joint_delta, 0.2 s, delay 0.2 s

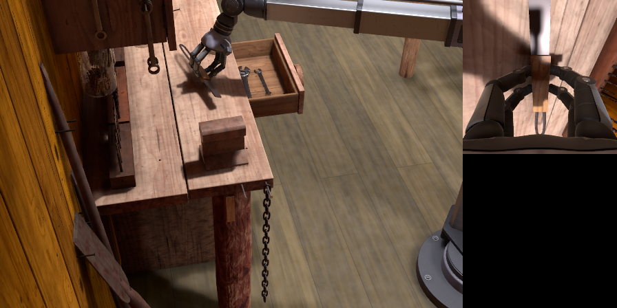R joints 74 238 245 18 -68 -41, 410 -994 944, 38 -28 -88, 71 -52 47, 22, tips 19 -17 146, 18 21 146, -18 20 146, -18 -19 146. Torso joints 831. Camera 1784 -86 2090, -64 -37 -68, -49 87 -2

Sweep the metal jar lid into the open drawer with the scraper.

R550490490564414282486t500532482i500456473m500456472r500542473 T502
